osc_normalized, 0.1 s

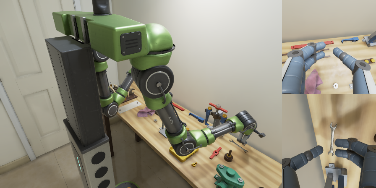R 662 -390 923, 21 0 -98, -98 0 -21, 22, tips 0 -20 129, 12 19 131, -12 19 131. L 536 167 1112, 75 -16 -64, -21 -98 0, 16, tips 0 17 146, 12 -16 147, -12 -16 146. Base. Camera -267 -638 1679, 51 70 -50, 80 -60 -2

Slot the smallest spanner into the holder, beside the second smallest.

[0.005, 0.001, -0.069, 0.000, 0.000, -0.045, 0.66, 0.000, 0.000, 0.000, 0.000, 0.000, 0.000, 0.000, 0.000, 0.000, 0.000, 0.000, 0.000, 0.000, 0.000, 0.000, 0.75, 0.000, 0.000, 0.000, 0.000, 0.000, 0.000, 0.000, 0.000, 0.000, 0.000, 0.000, 0.000]
